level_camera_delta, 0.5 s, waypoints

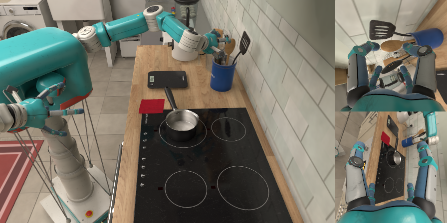R -315 481 576, 46 49 74, 89 -25 -39, 126, tips 0 -73 123, 72 0 123, 0 72 123, -72 0 123. L 226 505 1040, 69 38 62, 19 73 -66, 68, tips 0 41 123, 41 0 123, 0 -41 123, -41 0 123. Camera 801, -1 65 76, 100 1 0

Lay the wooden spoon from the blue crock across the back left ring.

R500500500 L556535553500500500501t500500500i500500500r500500500
